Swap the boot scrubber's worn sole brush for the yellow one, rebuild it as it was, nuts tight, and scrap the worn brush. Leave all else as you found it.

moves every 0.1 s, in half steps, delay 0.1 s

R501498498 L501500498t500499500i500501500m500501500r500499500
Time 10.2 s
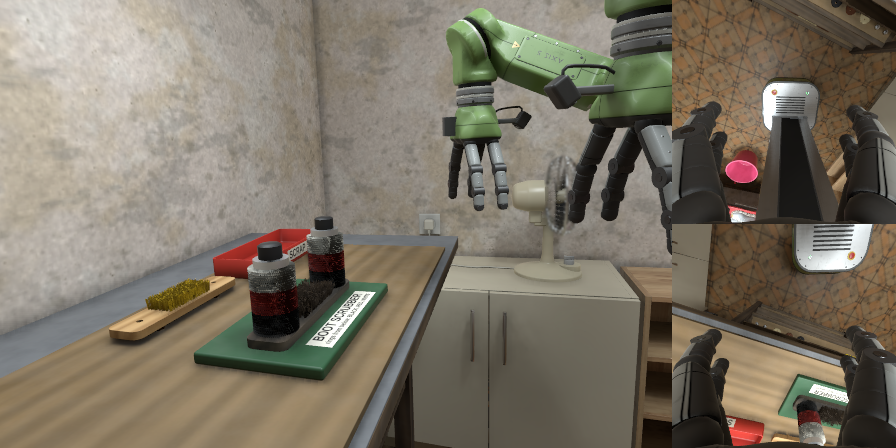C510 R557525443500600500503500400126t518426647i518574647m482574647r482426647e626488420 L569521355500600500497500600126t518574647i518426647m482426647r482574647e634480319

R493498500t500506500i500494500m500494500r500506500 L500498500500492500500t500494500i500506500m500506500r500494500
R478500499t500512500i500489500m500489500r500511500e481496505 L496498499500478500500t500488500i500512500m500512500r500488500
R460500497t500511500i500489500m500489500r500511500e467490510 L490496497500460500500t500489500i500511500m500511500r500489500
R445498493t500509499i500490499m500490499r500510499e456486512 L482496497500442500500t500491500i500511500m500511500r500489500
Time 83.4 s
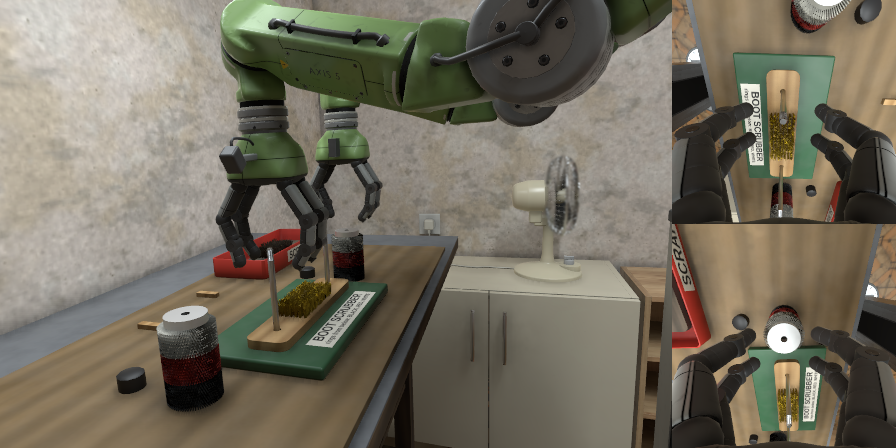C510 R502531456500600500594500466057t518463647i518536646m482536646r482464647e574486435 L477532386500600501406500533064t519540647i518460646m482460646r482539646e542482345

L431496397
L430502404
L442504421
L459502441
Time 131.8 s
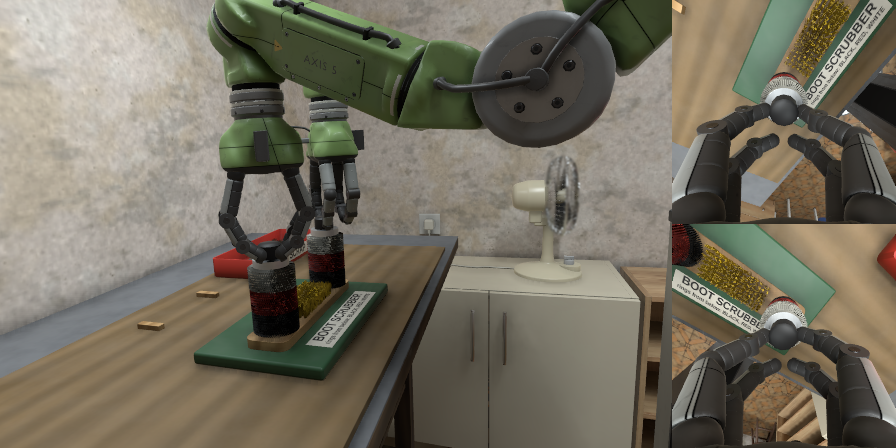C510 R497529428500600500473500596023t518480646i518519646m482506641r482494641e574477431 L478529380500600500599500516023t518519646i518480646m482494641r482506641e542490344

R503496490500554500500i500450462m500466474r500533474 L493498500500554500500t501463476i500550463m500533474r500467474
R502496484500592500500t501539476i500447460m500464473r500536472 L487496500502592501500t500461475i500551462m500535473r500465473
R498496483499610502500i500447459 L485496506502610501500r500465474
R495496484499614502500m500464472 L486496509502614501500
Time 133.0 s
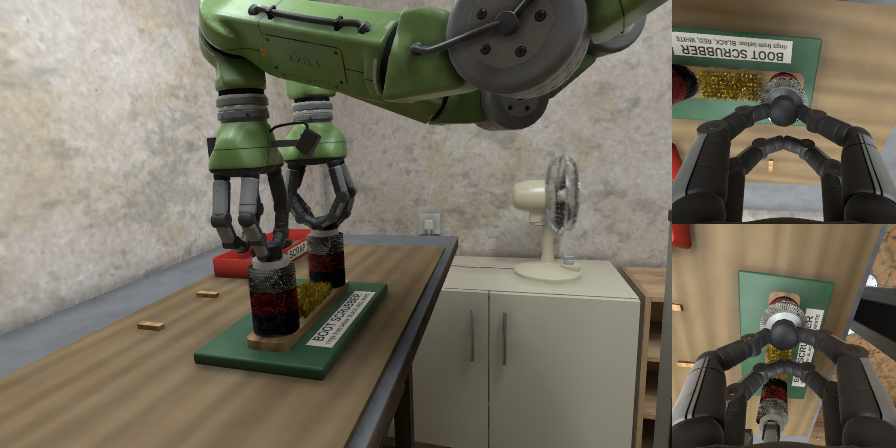C510 R491529423501600500595499470021t518482645i518519646m482504640r482495640e566487430 L473529386500600500461500408021t518518645i518481645m482495640r482504640e538480347

R489496511500614500500 L516496512500614500500
R492496514500614500500e488500503 L518496509500614500500
R496494515502614501500e493494502 L521494506500614500500e507498498
R499496517502616501500e498498503 L520496503500614500500e507504498
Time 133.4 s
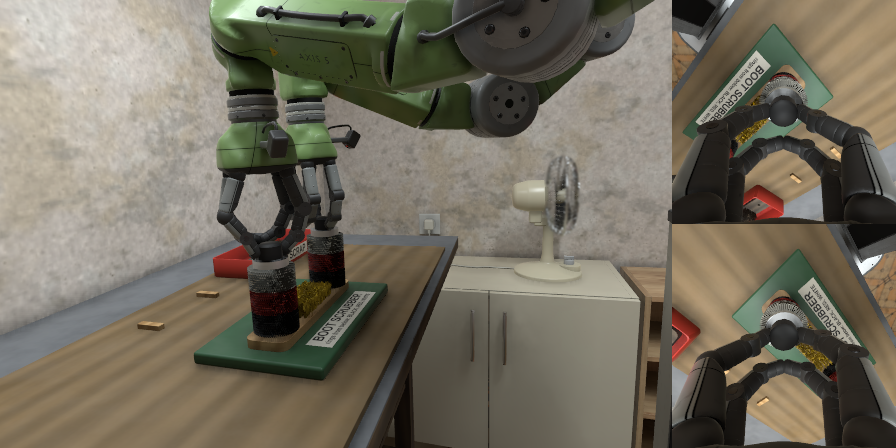C510 R489529425500600499542499409021t518482645i518519646m482504640r482495640e562489430 L476529389500600500406500467021t518518645i518481645m482495640r482504640e540476346

R502494517502616501500e498500503 L521496499500614500500e508504496
R505496516500616500500e499496504 L521496496500614500500e509504494
R509496514500614500500e502498504 L520496490500614500500e510502493
R513496513501616498500e505498504 L517496488498614499500e510502493
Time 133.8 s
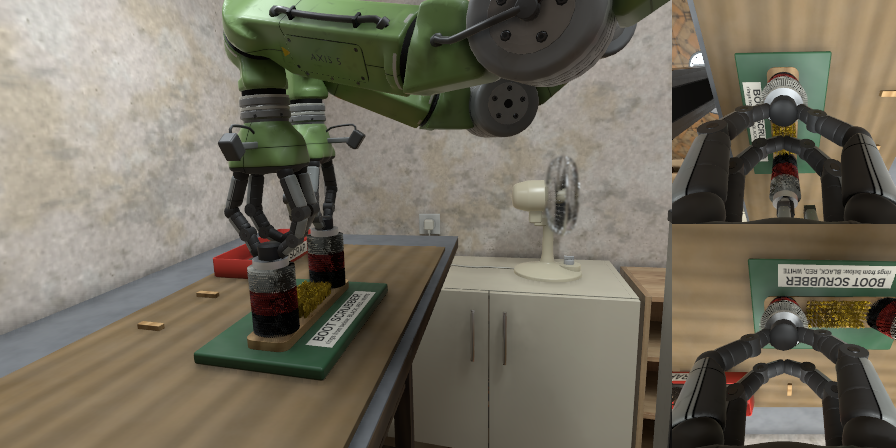C510 R489529429500600499460499408021t518482645i518519646m482504640r482495640e563489431 L479529389500600500412500547021t519518645i518481645m482495640r482504640e542478345

R516496509501616498500e508498503 L514496485499614502500e509502494
R517496508500608500500e509500502 L511496483499606502500e510500493
R513494503500570500500 L507494488500570500500
R507494500500530500500 L505494494500528500500
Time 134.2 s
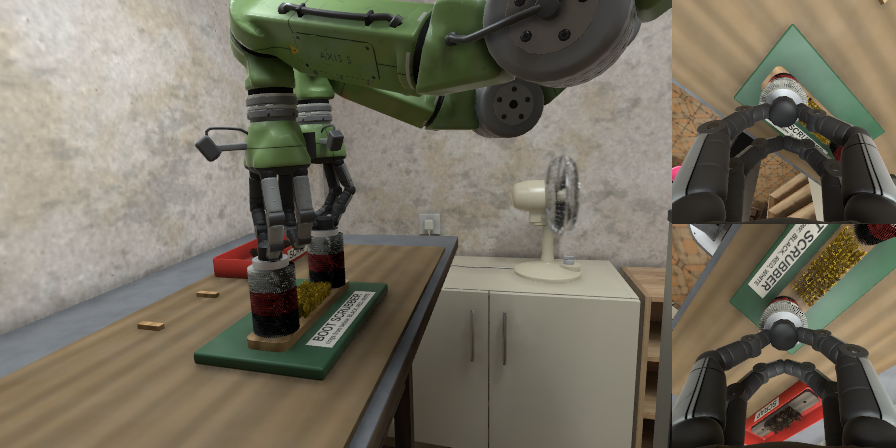C510 R491529431499600500408499461020t517482645i518518646m482504640r482495640e565489432 L481529386500600500469500595020t520517645i518481645m482495640r482504640e545478343

hold
hold
hold
Lt498462476i501551462r500465472
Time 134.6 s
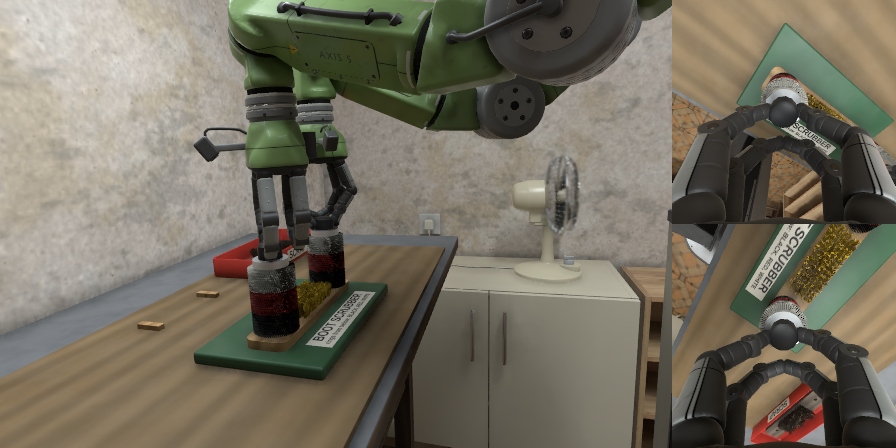C510 R491529431499600500406499466020t517482645i518518646m482504640r482495640e566490432 L481529386500600500474500597020t520517645i518481645m482495640r482504640e545478343

Li501551462
R504490498 Li501551462
Li502551462
Li502551462
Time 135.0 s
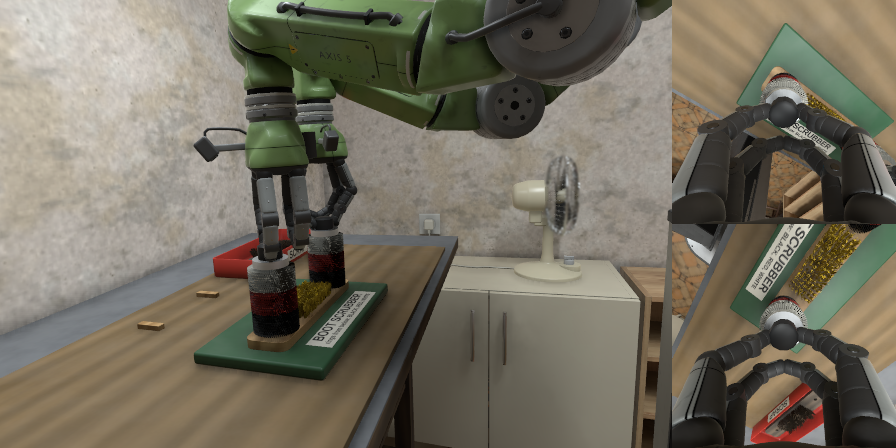C510 R491529431499600500406499466020t517482645i518518646m482504640r482495640e566490432 L481529386500600500474500596020t520517645i518481645m482495640r482504640e545478343

Li502551461
Li502551461
R506490499498510499500 L505494496499510502500i502551462
R508490499498532499500e499490502 L505494494499532502500i502551462e500506500
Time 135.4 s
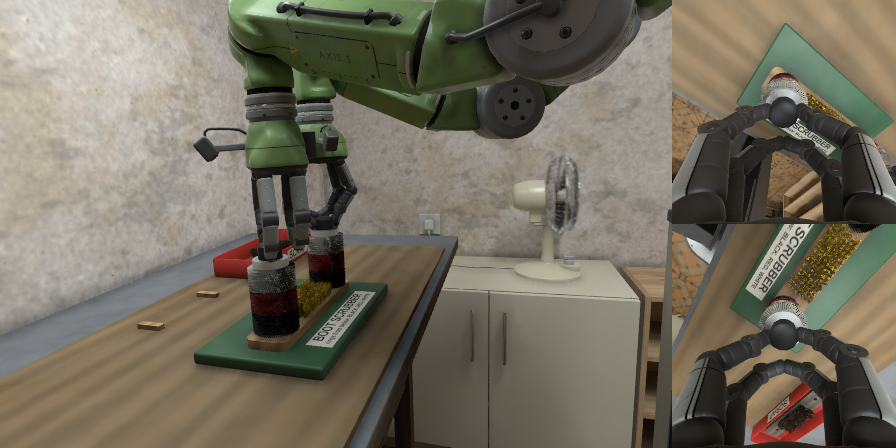C510 R491529431499600500406499467020t517482645i518518646m482504640r482495640e566490432 L481529386500600500474500597020t520517645i518481645m482495640r482504640e545478343

R510490500500546500500e500490500 L506494492499544502500i502551461
R508490499500532500500e498492499 L505494494502532501500i502551461
Re494494501 Li502551461
R505490496498504499500 Li502551461
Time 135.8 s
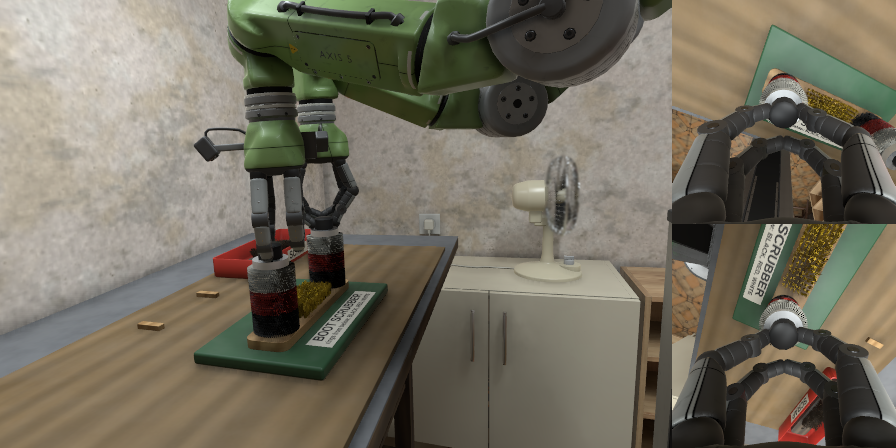C510 R492529432499600501401499487020t517482645i518518646m482504640r482495640e567489432 L482529385501600500495500600020t520517645i518481645m482495640r482504640e546478343

L506494499499502502500i503551462
Ri499448459 Li503551461
Ri499448460 Li503551461
R505490496497508500500i499448460 L505494496502510501500i503551461
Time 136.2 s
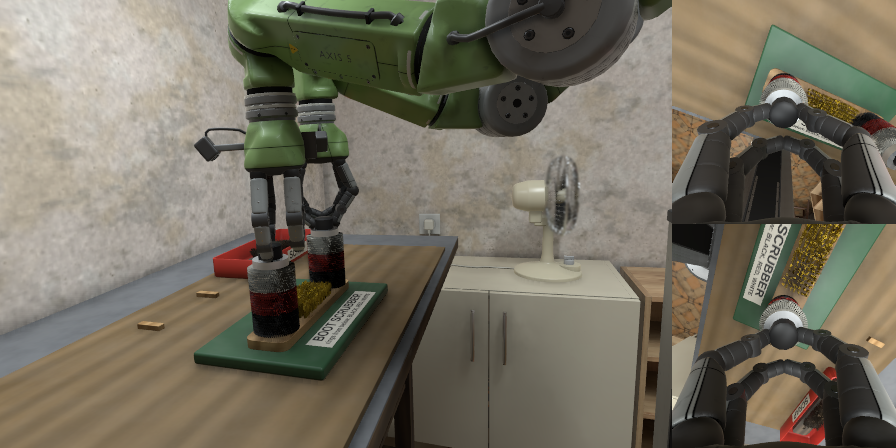C510 R492529432500600501401500488020t517482645i518518646m482504640r482495640e567489432 L482529385500600500495500600020t520517645i518481645m482495640r482504640e546478343

R508490496497530500500i499448460e499492502 L505494494502532501500i503551461
R510490497498544499500i499448459e502492501 L504494491500546503500i503551461e500506500
R510490497500532500500i499448460e499492502 L505494494500532503500i503551461
Ri499448460 Li503551461
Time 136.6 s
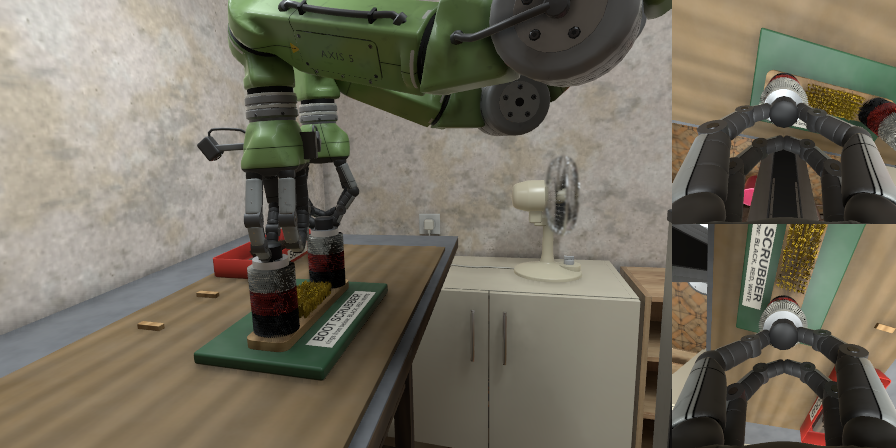C510 R493529432500600500400500508020t517482645i518518646m482504640r482495640e568489432 L482529384500600500515500599021t520518645i518481645m482495640r482504640e546478342

Ri498447459 L504494498500506500500i503551461
Ri498448460 L504494498500504500500i504551461
Ri498447460 Li504551461
R505490496498510499500i498447460 L505494496502510501500i504551461
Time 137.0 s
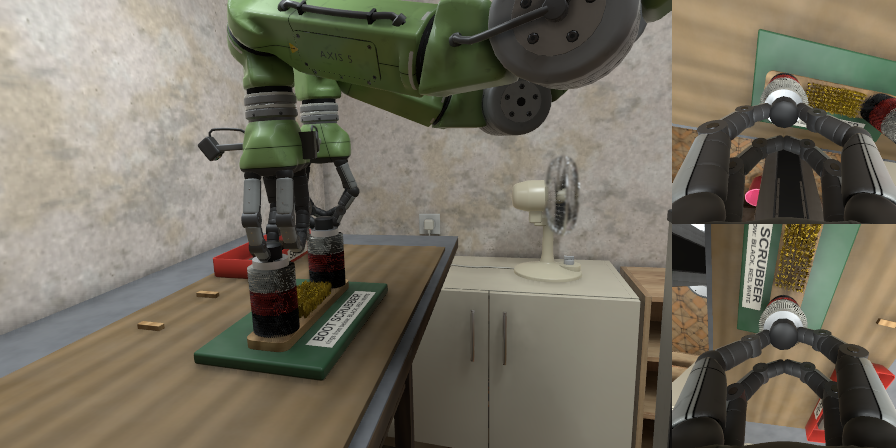C510 R493529432499600501400499509020t517482645i518518646m482504640r482495640e568489432 L482529384500600500517500599021t520517645i518481645m482495640r482504640e546479342

R508492496498532499500i498447459 L503494492502532501500i504551461
R511492496498546499500i498447459 L502494491502546501500i504551461
R508490496498534499500i498447460 L502494494500534503500i504551461e499500502
Ri498447459 Li504551461
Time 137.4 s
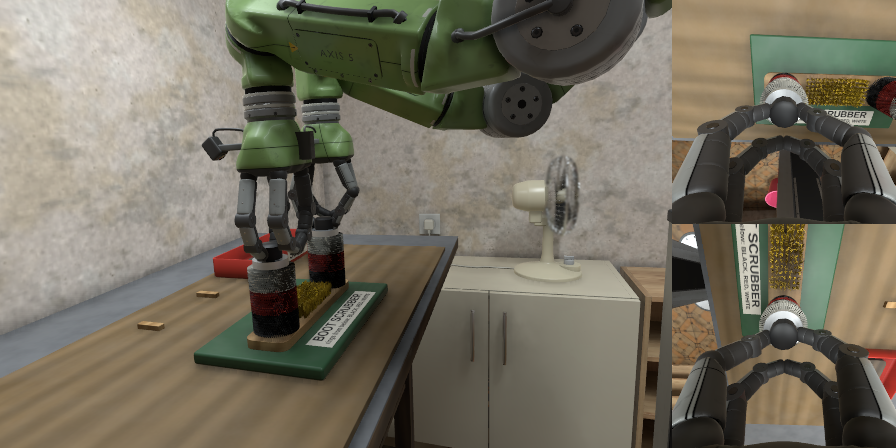C510 R494529431500600501404500529021t516482645i518519646m482504640r482495640e568489432 L481529383500600500535500594021t520518645i518481645m482495640r482504640e546478342

Rt503538476i498447459 L507496498500506500500i504551461
Ri498448460 Li505550462
Ri498448460 Li505550461
R505492496499510502500i497448460 L510494493502508501500i505550461
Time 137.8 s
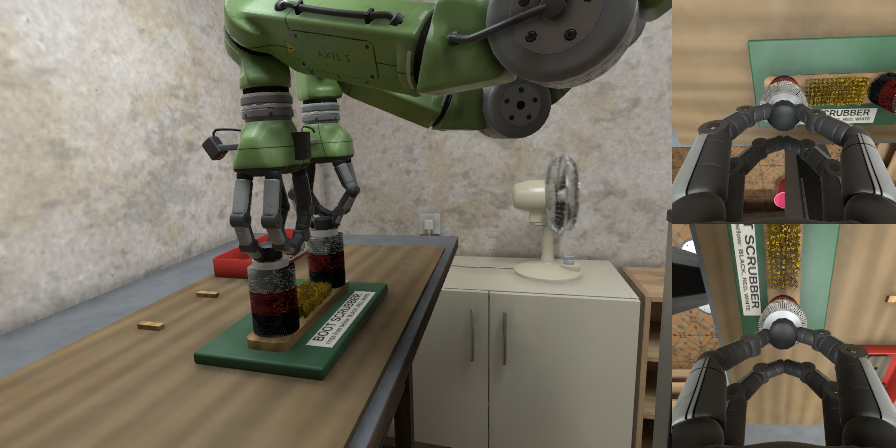C510 R494529432500600501405500531021t518481645i518518646m482504640r482495640e568490432 L480529383500600499539501592019t519517645i518482645m482495640r482504640e546478342

R509492494499532502500i497448460 L509494492500530500500i505550461
R509490494498546499500i497448460 L507494490500542500500i505550462
R508492496498534499500i497448459e490496500 L510494490500530500500e500502500
R505492496t502539475i497448459
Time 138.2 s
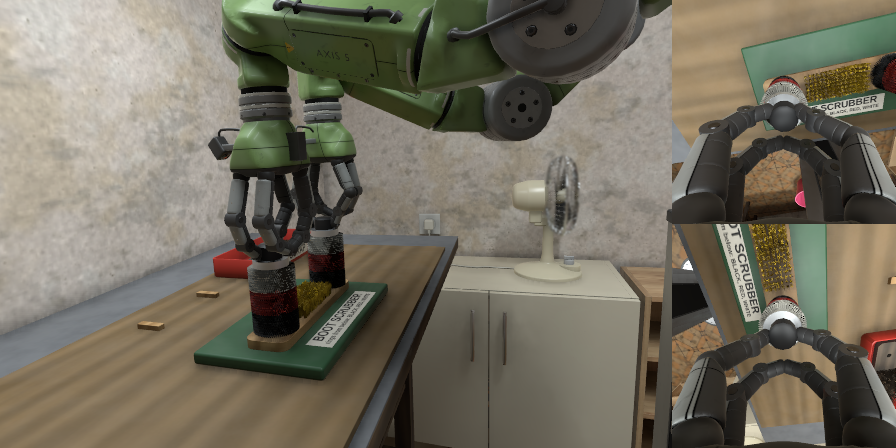C510 R495529432500600501413500549021t517481646i518518646m482504640r482495640e569491432 L480529383500600499556501583018t520516645i518483645m482495640r482504640e546477342

L510494493
hold
Rt500527486i500462478m500474483r500526483 Lt499475487i500537479m500525484r500475484
Rt500507498i500490497m500493497r500507497 Lt500494498i500510497m500507497r500493497
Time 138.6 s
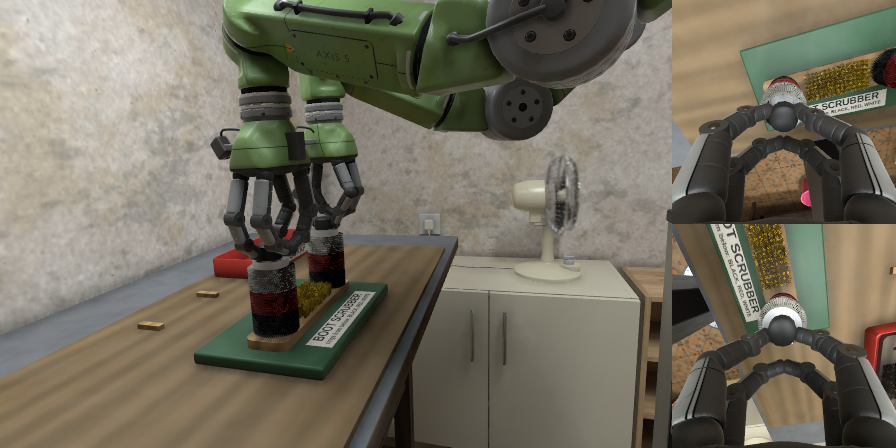C510 R496529432500600500414500551020t518481645i518517646m482504640r482495640e569490432 L480529383500600499558501582017t520515645i518482645m482495640r482504640e546478342

Rt500499500i500500501m500500501r500500501 Lt500501500i500499500m500500501r500500501
Rt501499500i500501500m500501500r500499500 Lt499501500i500499500m500499500r500501500
Rt501499499i500501499m500501499r500499499 Lt499501499i500499499m500499499r500501499
Rt500499499i500500498m500501499r500499499 Lt499500499i500500499m500499499r500501499
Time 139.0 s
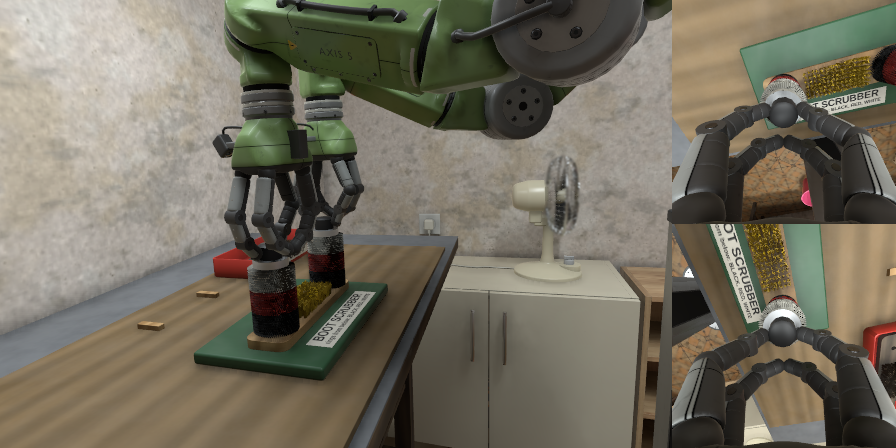C510 R495528431500600500415500552027t518478646i518521647m482507642r482493642e569490432 L481528382500600499558501581026t521520646i518478646m482493642r482507642e546478342

Rt500494500i500505499m500511502r500489502 Lt499505500i500495500m500490502r500511502
Rt500488501i500512499m500521504r500480504 Lt498513500i500487500m500480504r500520504
R503496500t500483501i500519499m500527504r500474504 L503496500t498521500i500482501m500474505r500526505
R503484500t500482500i500519500m500526503r500474503 L503484500t499519500i500481500m500474503r500526503
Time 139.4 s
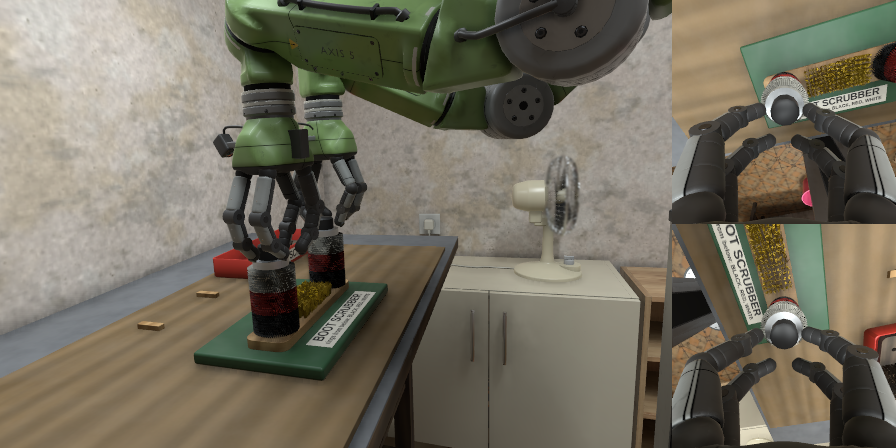C510 R495528430500600500415500552045t518469646i518529646m482521644r482479644e568490432 L481528382500600499558501581044t519530646i518470646m482479644r482520644e546478342

R503470500t500482500i500517500m500524501r500476501 L503470500t500517500i500482500m500476501r500524501
R503458502i500511501m500517501r500483501e500466500 L501460498m500483501r500517501e495496504
R504452511t500496500e502454501 L500460497i500494500m500490500r500510500
R506458532i500503500m500504500r500496500e505452506 L490464490
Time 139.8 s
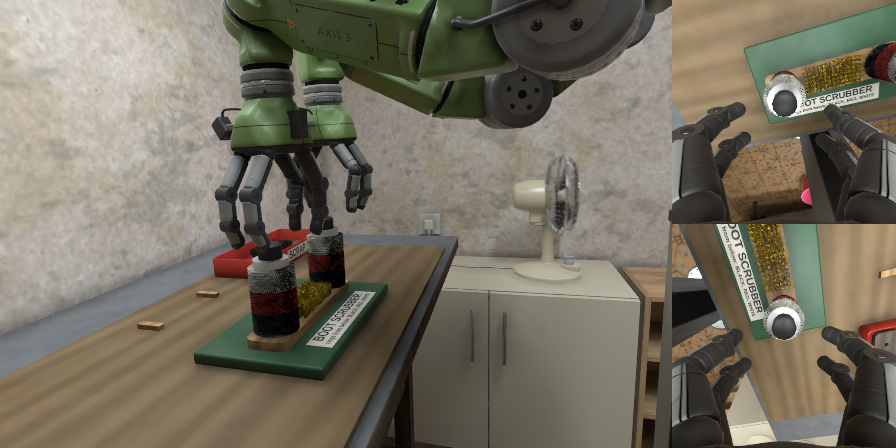C510 R495521431500600500415500552084t518449647i518549647m482548647r482452647e568486432 L481522382500600500558501581084t519550646i518451647m482452647r482548647e546477342

R508468559e507460510 L479470479e484490505
R512476587e506470515 L461472465r500501500e477492507
R513482605e501478518 L449476458e470488507
R513484608e494480521 L445480453500500500500e465492506
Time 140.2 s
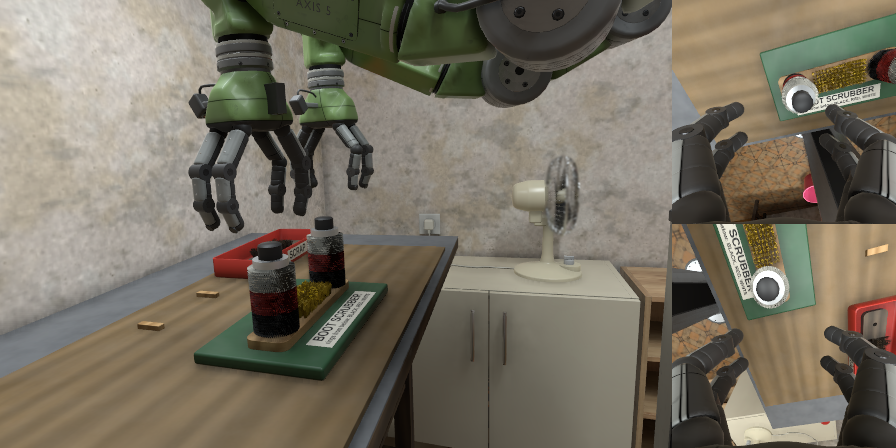C510 R497515445500600499415500552085t518450647i518551647m482550647r482450647e569478434 L475516376500600500558500581085t519551646i518450647m482450647r482550647e542475344

R512484600e490486520 L448484453e465494503
R510486576 L460486464
R507490550 L474490475
R506496522 L488494486
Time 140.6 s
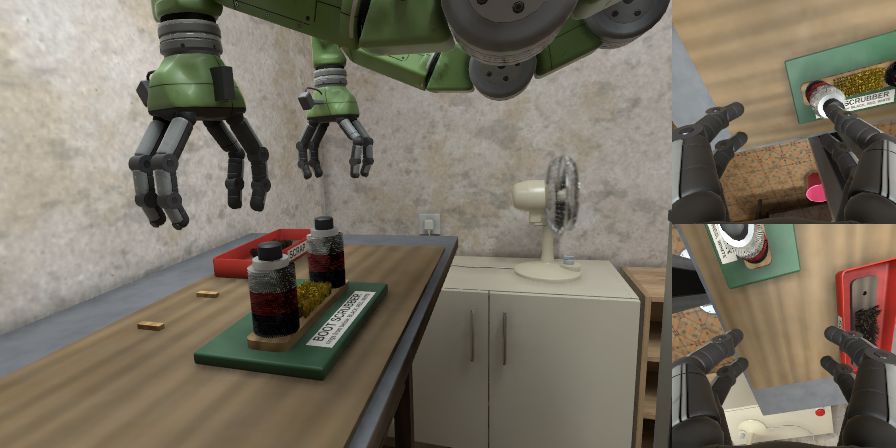C510 R499512464500600499415501552085t518450647i518551647m482550647r482450647e567474438 L464513368500600500558500581085t519551646i518450647m482450647r482550647e535473345

R505498506
R503498500
hold
hold
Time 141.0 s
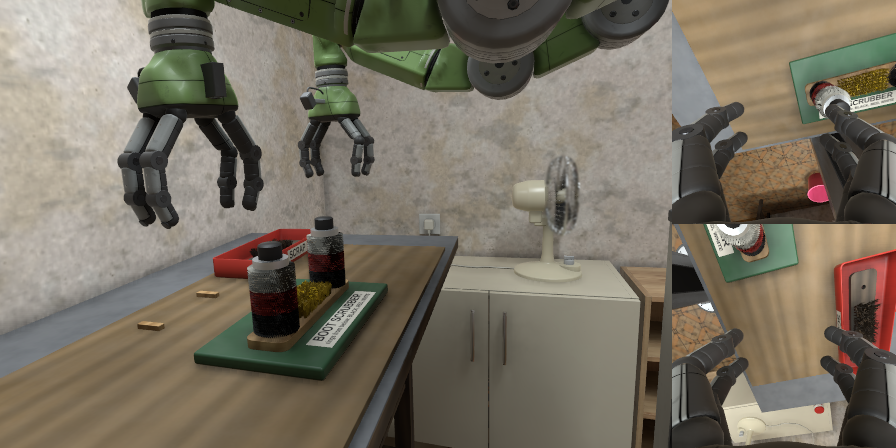C510 R499512466500600500415500552085t518450647i518551647m482550647r482450647e567474439 L463513367500600500558500581085t519551646i518450647m482450647r482550647e534472344

hold
hold
hold
hold
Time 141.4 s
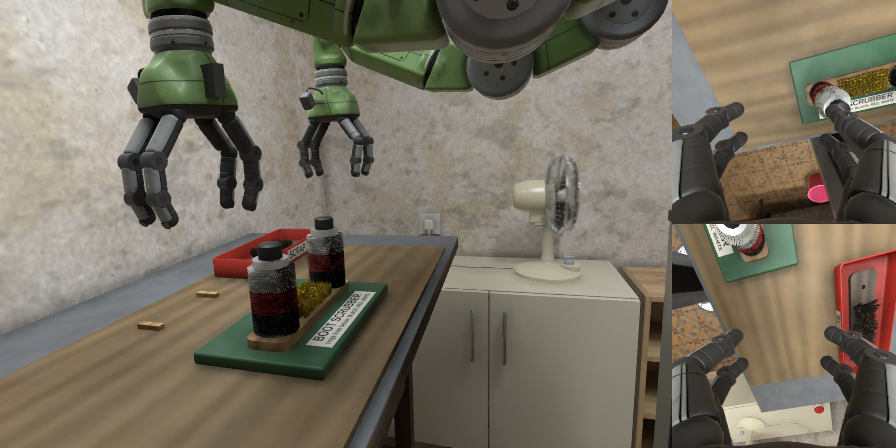C510 R499512466500600500415500552085t518450647i518551647m482550647r482450647e567474439 L463513367500600500558500581085t519551646i518450647m482450647r482550647e534472345

hold
hold
hold
hold
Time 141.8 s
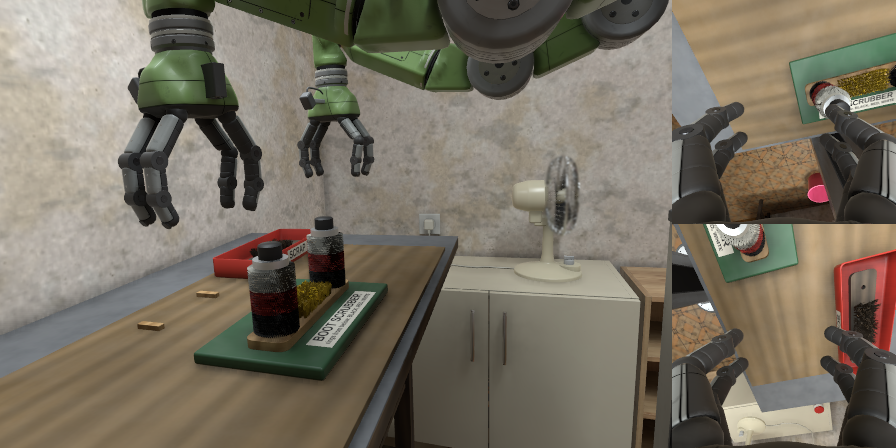C510 R499512466500600500415500552085t518450647i518551647m482550647r482450647e567474439 L463513367500600500558500581085t519551646i518450647m482450647r482550647e534472345

hold
hold
hold
hold
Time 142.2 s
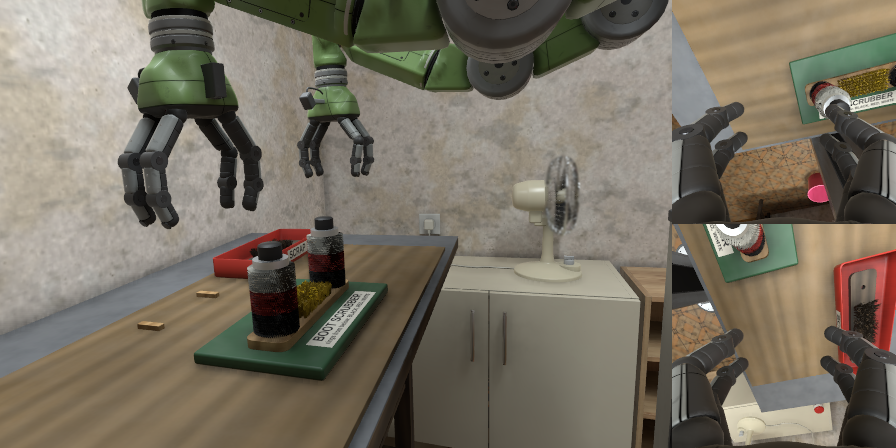C510 R499512466500600500415500552085t518450647i518551647m482550647r482450647e567474439 L463513367500600500558500581085t519551646i518450647m482450647r482550647e534472345

done
